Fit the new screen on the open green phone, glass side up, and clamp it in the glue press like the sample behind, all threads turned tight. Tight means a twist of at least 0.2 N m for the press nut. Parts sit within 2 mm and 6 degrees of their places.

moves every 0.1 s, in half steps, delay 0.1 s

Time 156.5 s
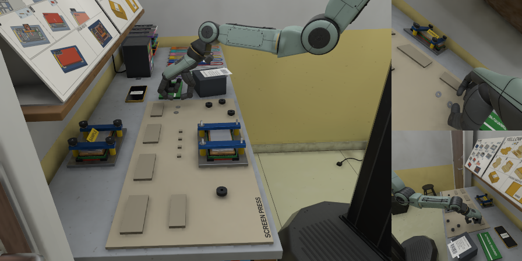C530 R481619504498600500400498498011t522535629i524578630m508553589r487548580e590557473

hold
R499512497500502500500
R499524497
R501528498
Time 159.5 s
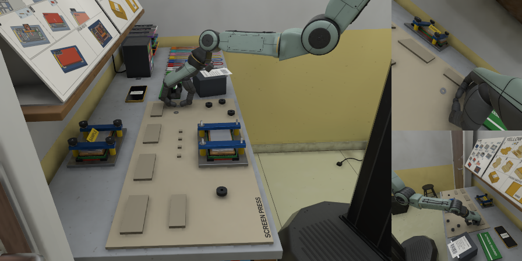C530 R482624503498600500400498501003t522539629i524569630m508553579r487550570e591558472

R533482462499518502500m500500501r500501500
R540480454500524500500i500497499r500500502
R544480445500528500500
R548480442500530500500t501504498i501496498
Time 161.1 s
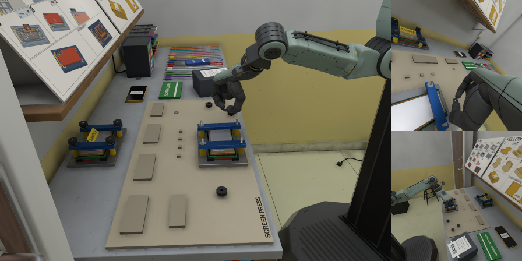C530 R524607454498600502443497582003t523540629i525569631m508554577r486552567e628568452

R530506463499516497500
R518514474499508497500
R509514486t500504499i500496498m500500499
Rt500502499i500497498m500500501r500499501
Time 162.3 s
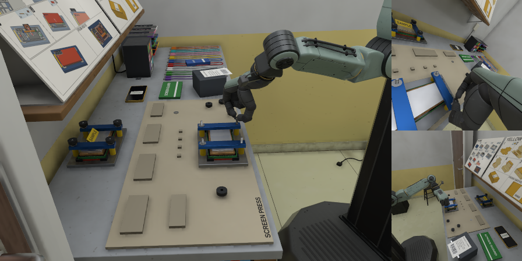C530 R529610448500600502449498586003t522539629i524569630m508553581r486550572e628568452

R502508501
R500508500
R500506500
hold
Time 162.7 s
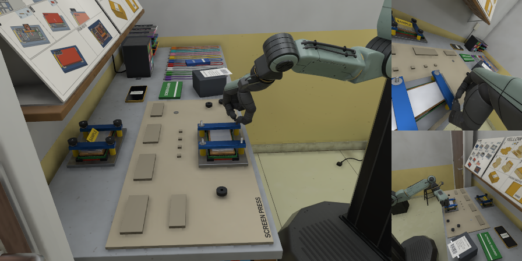C530 R529612448500600502449498586003t522539629i524569630m508553581r486550572e628568452

hold
R500498500
hold
R500500500
R500508500
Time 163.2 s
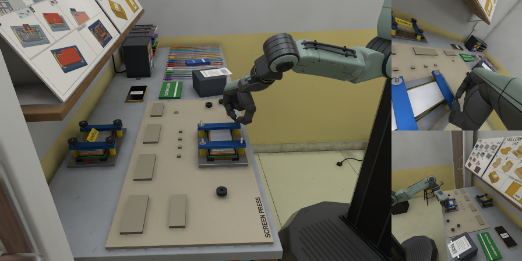C530 R529612448500600502449498586003t522539629i524569630m508553581r486550572e628568452

R500514500
R500512500
R500508500
R500506500
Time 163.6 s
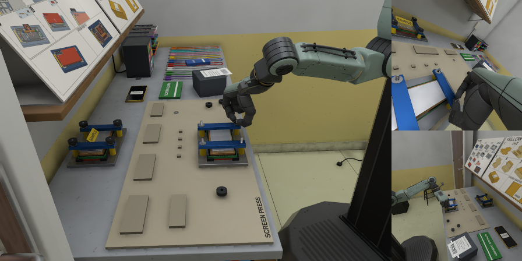C530 R529614448500600502449498586003t522539629i524569630m508553581r486550572e629568452

hold
hold
hold
Rt500501500i500499500
Rt501500500i500499500
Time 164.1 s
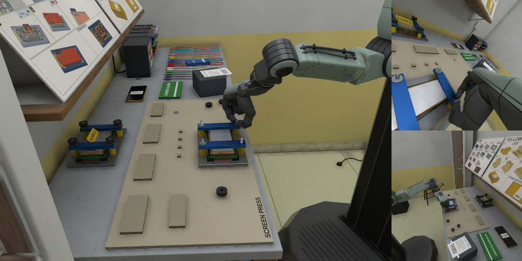C530 R529615448500600502449498586003t522539629i524569630m508553581r486550572e629568452

Rt500499500i500501500
hold
Rt500498500i500502500
Rt500496500i499506500m500500504r500499503
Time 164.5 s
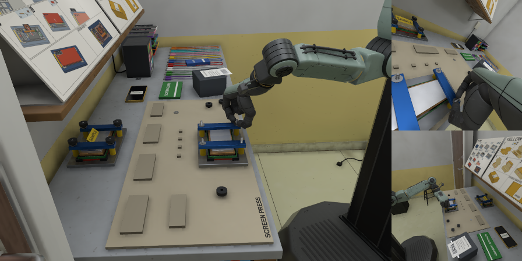C530 R529615448500600502449498586004t523538629i524570631m508553581r486550572e629568452

Rt500496500i499507500m500500506r500499505
Rt500498500i499506500m500500506r500499506
Rm499500504
hold
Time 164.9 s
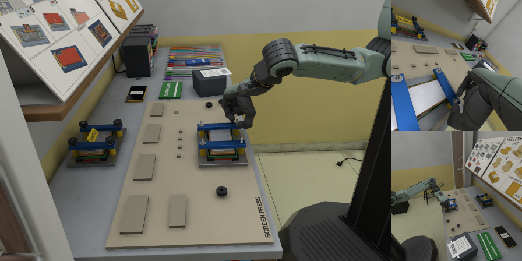C530 R529615448500600502449498586011t523535629i523577631m508553588r486548579e629568452

Rm500500502r500500501
Rm500500501
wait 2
R499482502
R494464506
R474462523
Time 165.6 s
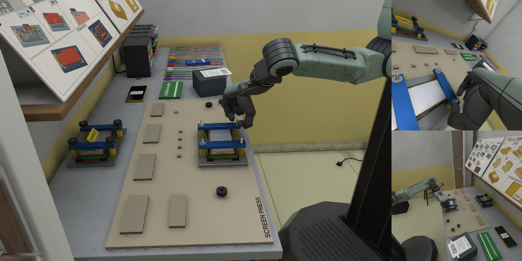C530 R529612448499600502449498586011t523535629i523578631m508552589r486548579e628568452

R453468544
R437486560
R427504567
R426514569
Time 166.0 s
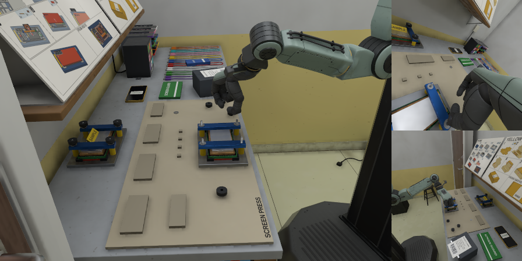C530 R517607459500600501449499586011t523535629i523578631m508552589r486548579e618567451

R426518569
R426520569501500503500
R426520569
R427520567
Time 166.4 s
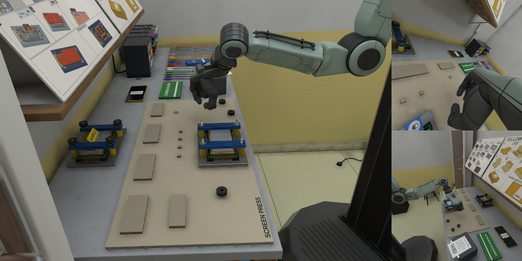C530 R503611473500600501449499586011t523535629i523578631m508552589r486548579e607565452

R429522566
R435522559
R444522552
R460520536
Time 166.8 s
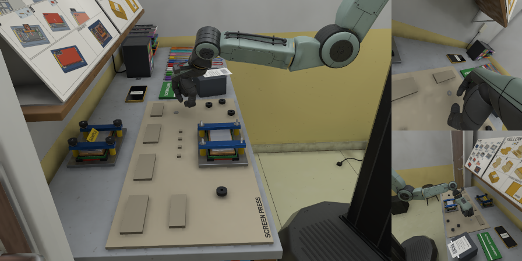C530 R487615487500600501449499586011t523535629i523578631m508552589r486548579e592560456

R476518522
R489512509
hold
hold
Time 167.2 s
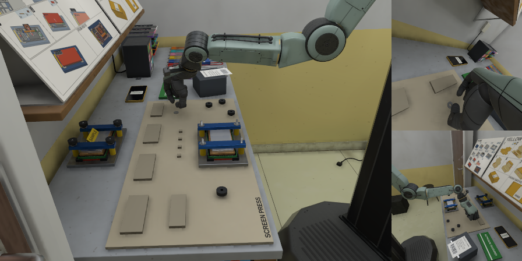C530 R481619493500600501449499586011t523535629i523578631m508552589r486548579e586557458

hold
R500512500
R500524500
R500526500
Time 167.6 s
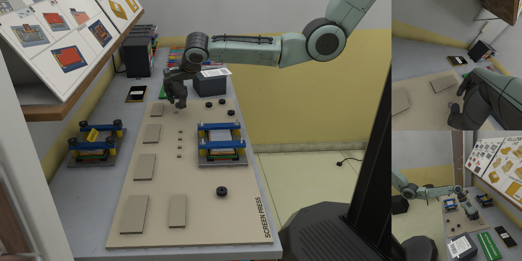C530 R481621493499600502449498586011t523535629i523578631m508552589r486548579e586557458

R500524500499500502500
R500520500
R502516501
hold
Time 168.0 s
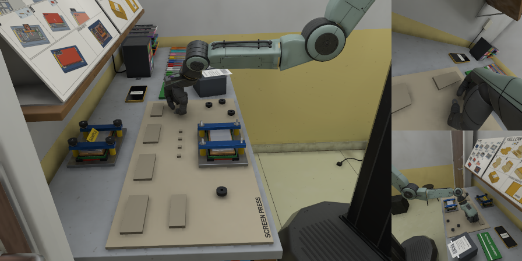C530 R481626493499600501449498586011t523535629i523578631m508552589r486548579e585557459

hold
Rt500502500i500498500
Rt500505500i501495500
hold
Ri501495500
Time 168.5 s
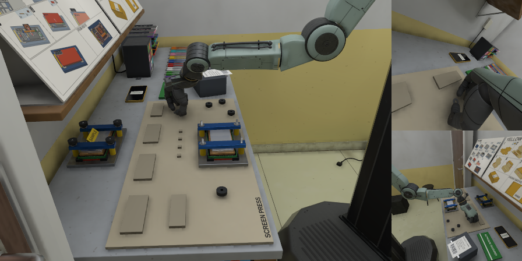C530 R481626493498600501449498586009t523537629i524576630m508552589r486548579e585557459

Ri500495500
Ri500495500
Rt499501500i500495500
Rt500499499i500499499
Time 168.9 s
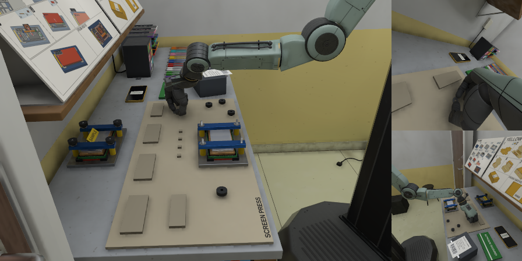C530 R481626493498600501449498586002t523540629i524570631m508552589r486548579e585557459

Rt500503498i500497498m500500498r500500499
R501502498t501504498i501496498m500500496r500500496
hold
Rt501505499m500500496r500500496
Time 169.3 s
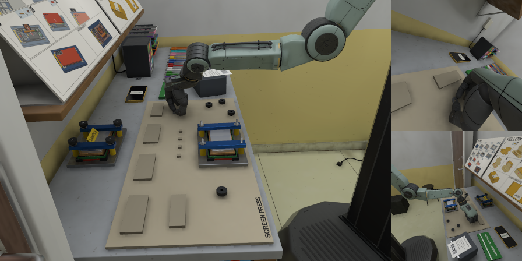C530 R481627493499600501449498586002t522539628i524569630m508553587r486549577e585557458

Rt500505498m500500496r500500497
Rm500500496r500501497
Rm500500496r500501497
R500500500
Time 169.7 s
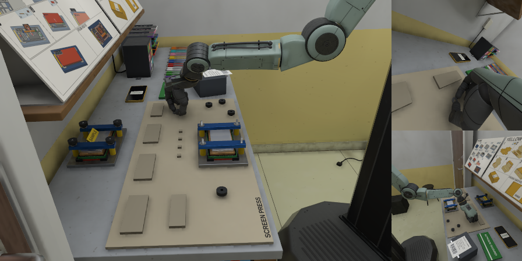C530 R481626493498600501449498586002t522540629i525569631m508553582r486549573e585557458

R501492498m500500496r500501497
R504482495
R511476485t500503499i500497499m500501497r500501498
R522476471m500501501
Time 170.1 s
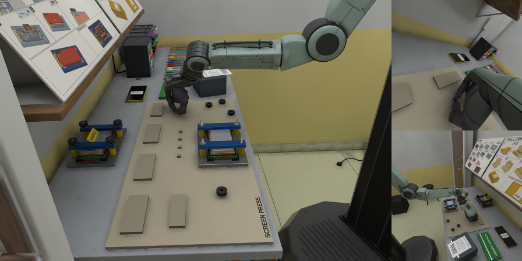C530 R481624492498600501449498586002t522540629i525569631m508553578r486550570e587558458

R531478455m500500503r500500502
R538478445t501503499
R546478435
R550480426t501504499i501496498
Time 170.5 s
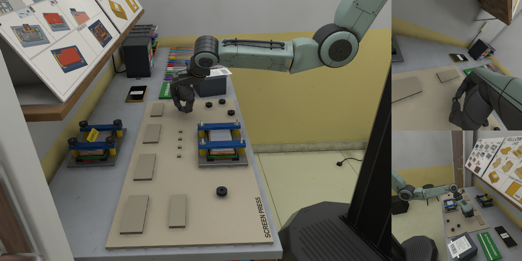C530 R488619483498600502449498586002t522540629i524569631m508553580r486550571e594561455

R555480419t500504498m500501499r500500499
R555480419t500505498i501495497m500501498r500501498
R555480419m500501497r500501497
R557480417i501494497m500500497
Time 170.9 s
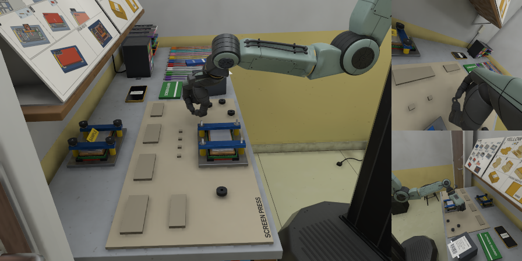C530 R501614464498600502449497586002t522540629i524569631m508554579r486551570e608565449

R557482417
R555482417499500497500
R555480419
R555482419
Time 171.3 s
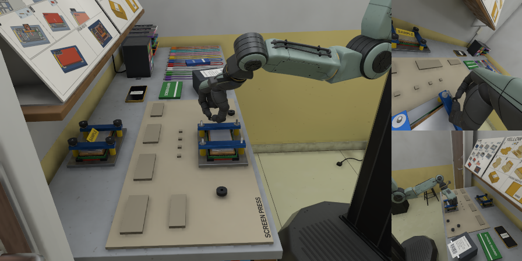C530 R512610448498600502449497586003t522540629i524569631m508554576r486551568e614567447

R551486424
R547490431
R539498443
R531504455
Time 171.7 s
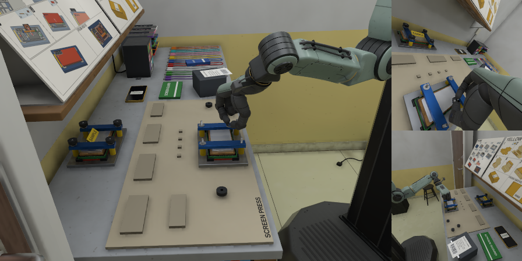C530 R524607431498600502449497586002t522540629i524569631m508554576r486551568e619567446

R520510469
R512514483t501505498i501496498r500500499
R504510493
R501504498t500503499i500497499m500500502r500499502
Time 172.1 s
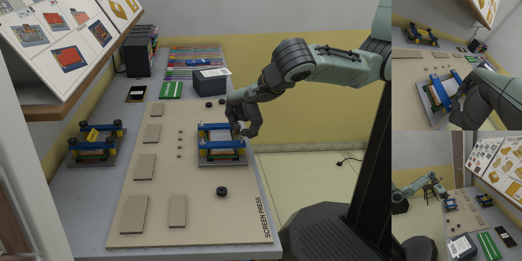C530 R529609424499600502449498586002t522540629i525569631m508554576r486551568e620567445

Rm500499504r500499503
Rm500499504r500499504
Rt501503498m500500503
R502502501
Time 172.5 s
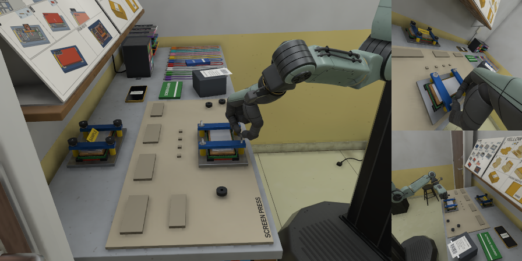C530 R529609423499600501449498586002t522540629i524569631m508553580r486550571e620567445

R504506499
R504506499
R502506501
R500508500t500503499m500500501r500499501
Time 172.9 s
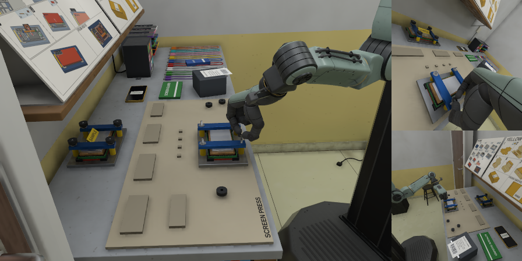C530 R530610423499600501449498586002t523540629i524569631m508553581r486550572e621568445

R500510500
hold
hold
hold
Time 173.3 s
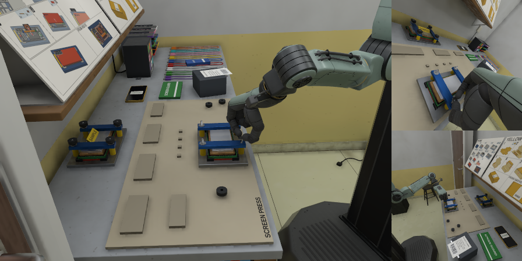C530 R530612423499600501449498586002t523540629i524569631m508553582r486549573e621568445

R500506500
R500514500
R500514500
R500510500
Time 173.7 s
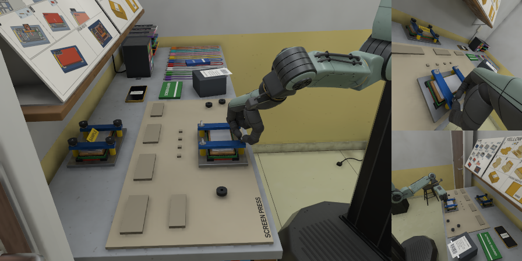C530 R530614423499600501449498586002t523540629i524569631m508553582r486549573e621568446

hold
hold
hold
Rt500501500i500498499
Rt500500499i500499500
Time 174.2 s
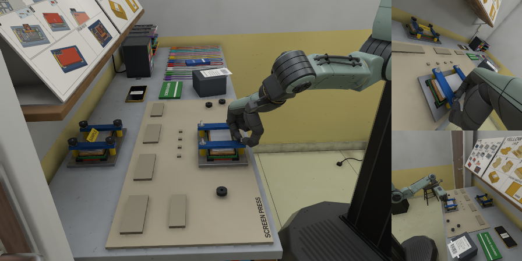C530 R530615423499600501449498586002t523540629i524569631m508553582r486549573e621568446

Rt500499500i500501500
hold
Rt500498500i500502500
Rt500496500i499506500m500500502r500500502
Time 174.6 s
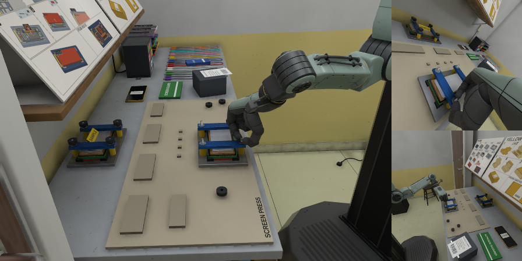C530 R530614423499600501449498586003t523539629i524570631m508553582r486549573e621568446

Rt500493501i499508500m500500503r500499505
Rt500496500i499507499r500499505
Rt500499500m500500503r500500504
Rm500499505r500500503
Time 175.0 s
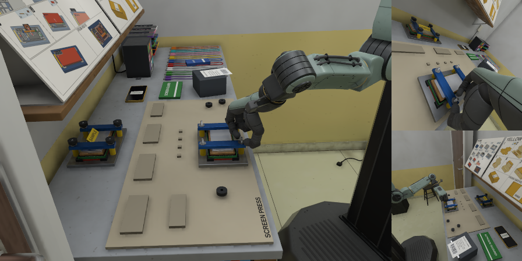C530 R530614423499600501449498586012t523534629i523578630m508553585r486548578e621568446

hold
Rm500500503
hold
hold
R500490500
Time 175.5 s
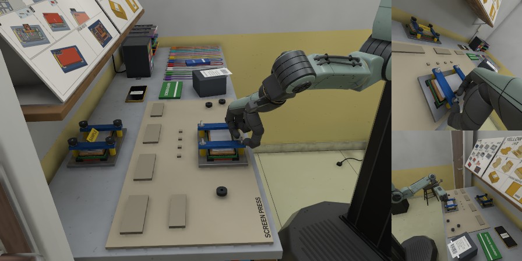C530 R530614423499600501449498586011t522535629i523578630m508552589r486548580e621568446

R500478500
R500472500
R500472500
R498482499
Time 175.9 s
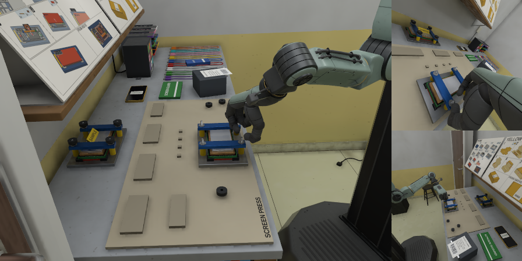C530 R530609423499600501449498586011t522535629i523578630m508552589r486548580e621568445

hold
R500500500
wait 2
Rt500497505i500503506m500500505
Rt500484515i500519517m499506526
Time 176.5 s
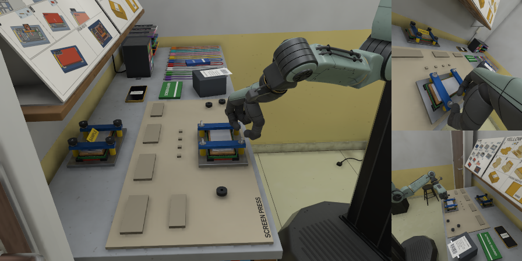C530 R530608423499600501449498586011t522535629i523578630m508552589r486548580e620567445

Rt500469520i503535519m498533551
Rt500463514i506539511m498560552
Rt499470505i506527502m498559533
Rt497483499i505512499m503543510
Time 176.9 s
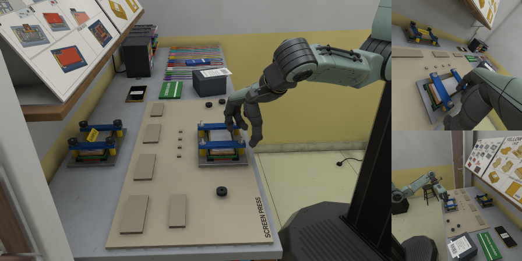C530 R530608423499600501449498586087t522500649i527618650m505594646r486548580e620567445

Rt497491498i503504499m503521501
hold
hold
Rt500499500
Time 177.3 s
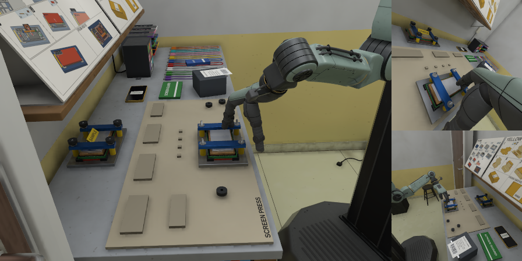C530 R530608423499600501449498586115t519487647i531623650m508625650r486548580e620567445

Rt500502501i500501500
R499498497t500509502i500497500m500497500
R496494492502498501500t500513501i500494500m500493500
R493494487503494499500i500491500m500490500
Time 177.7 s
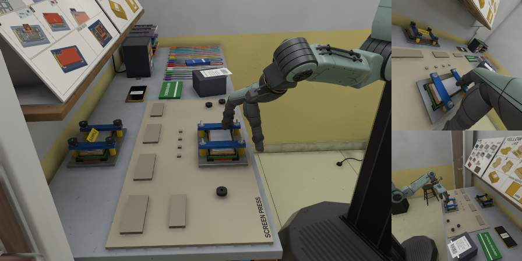C530 R529608423499600502449498586107t519495649i530619650m508622650r486548580e620567445

R493496481501488498500t500509500i500490500m500489500
R493498477500484500500t500509500i500490500m500489500
R491498476500480500500t500511500i500490500m500489500
R487498473498478499500t500511500i500490500m500489500
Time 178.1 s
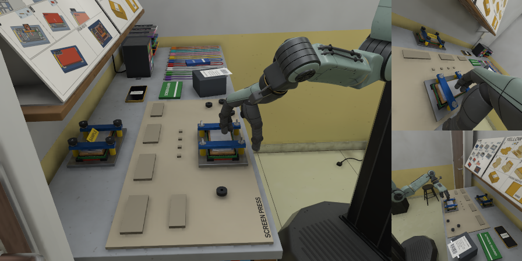C530 R527607418499600503439498579081t519507649i530606650m508608650r486548580e619567444

R487500469497474501500t500510500i500490500m500489500
R487502469499472502500t500510500i500490500m500489500
R489502469500472500500t500509500i500489500m500489500
R489502469500472500500t500509500i500489500m500489500
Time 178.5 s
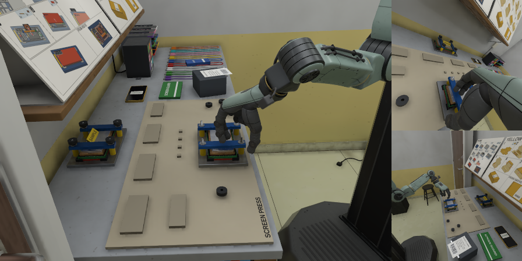C530 R524607411499600502424498565056t519519649i530594650m508595650r486548580e619567443

R488502471500472500500t500508500i500495500m500495500
R487502473498472499500t500502500i500495500m500495500
R487502473497472501500t500503500m500496500
R487502473499472502500t500502499i500496499m500497499
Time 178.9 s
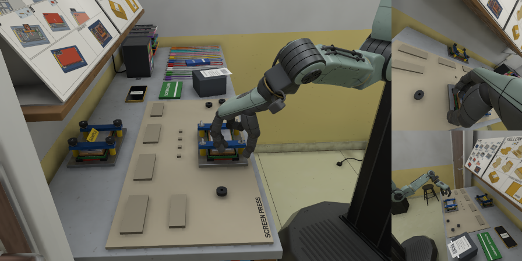C530 R521608404499600501411498546042t519525649i530586650m508587650r486548580e619567444

R490504472500472500500t501511498i500494499m500495499r500500497
R488504471498472499500t500501500i500499500m500499500r501500500
R488504471497472501500i500502500r500500501
R488502471499472502500i500503500
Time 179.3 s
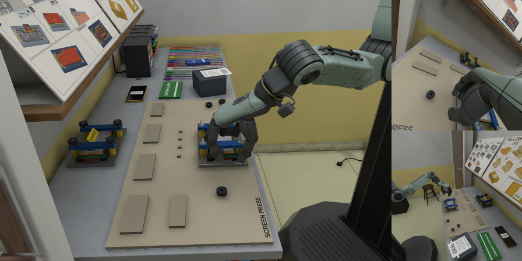C530 R519609398498600501403498526035t520529648i530583650m508584650r487548579e619567443

R489504469500472500500
R487504469498474499500
R486504471498474499500
R487504473499476502500
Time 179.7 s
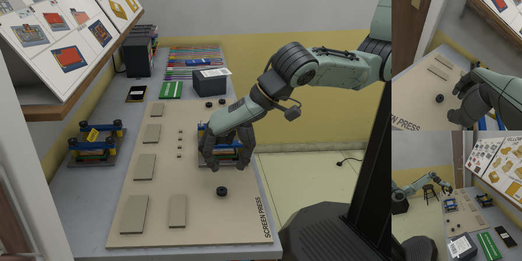C530 R516610391499600501400499505038t519527649i530585650m508584650r486548580e617567442

R491506476499480502500
R492506479498484499500
R491506482498486499500
R492506485500490500500
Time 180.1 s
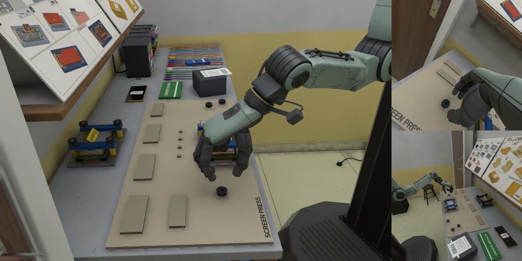C530 R514611386498600500400498491038t519527649i530585650m508584650r486548580e615566441

R495508488500496500500
R498506493
R501504498
hold
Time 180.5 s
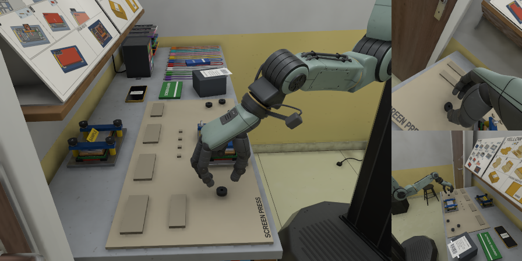C530 R513612384498600500401498489038t519527649i530585650m508584650r486548580e614566441

hold
R500502500
R500512500500498500500
R500526500
R502532501
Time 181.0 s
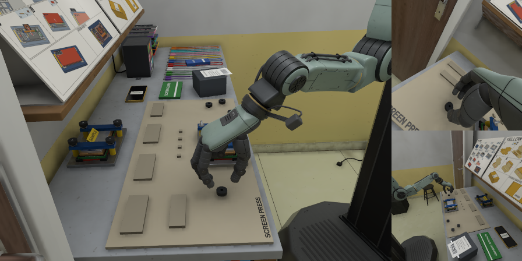C530 R513613384498600500401498488038t519527649i530585650m508584650r486548580e614566441

R500530500
R500524500
R500516500
R500508500
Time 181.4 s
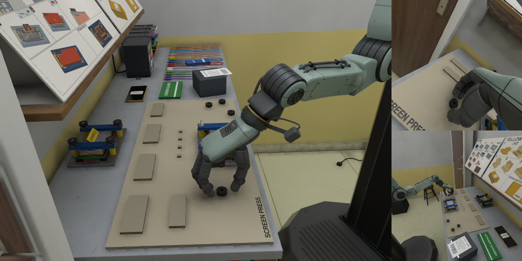C530 R513621384499600500401499488038t519527649i530585650m508584650r486548580e615566441

hold
hold
Rt500505500i500498500m500496500
Rt500506500i500496500m500495500
Rt500506500m500495500
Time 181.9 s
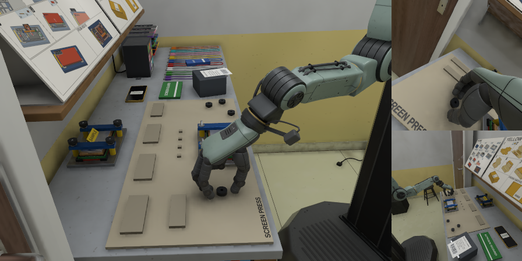C530 R513621384498600500401498488036t519528649i530584650m508583650r486548580e615566441

Rt500506500i500496500m500495500
Rt500505500i500496500m500495500
Rt500506500i500496500m500495500
Rt500506499i500496500m500495500
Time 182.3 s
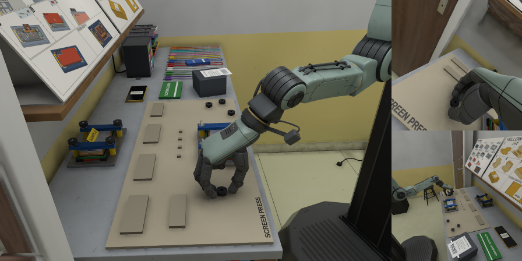C530 R513621384499600500401499488024t519534649i530579650m508576650r486548580e615566441

Rt500507499i500496500m500495500
Rt500502499i500496500m500500499
Ri500496500m500500499
Rt500505499i500499500m500497499r500500499
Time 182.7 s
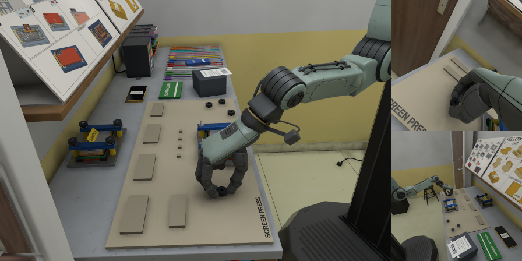C530 R513621384498600500401498488019t520536649i531575650m508574650r486548580e615566441

Rt501509498i500499499m500494499r500500497
Rr500500496
Ri499497499
R500500500t500508498r500500496
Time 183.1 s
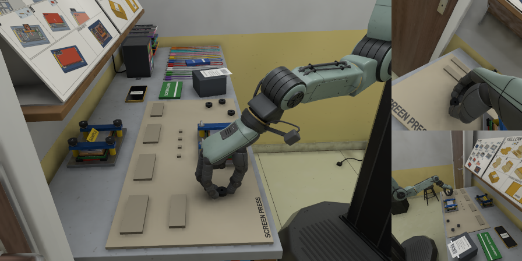C530 R513621384498600500401498488018t520537649i531575650m508573650r486548577e615566441

hold
Rt500509498r500500497
Rr500501497
Rr500501497
